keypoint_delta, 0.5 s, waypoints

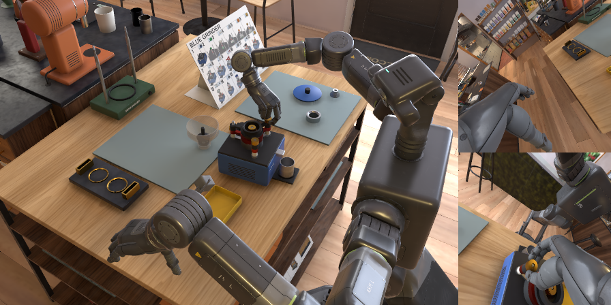R 112 957 1205, 0 100 0, 76 0 -65, 20, tips 15 28 124, 24 63 125, 6 63 125, -10 43 56, -22 42 51. L -170 735 496, 0 100 0, 90 0 -44, 96, tips 15 12 123, 21 -106 124, 4 -106 125, -13 -107 122, -28 -104 102. Base. Camera 1142, -2 68 73, 100 2 0

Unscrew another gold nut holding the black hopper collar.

R501500502544500521455500478t500496500i500505500m500505500r500498506l501497504 L501499501500499499500499499
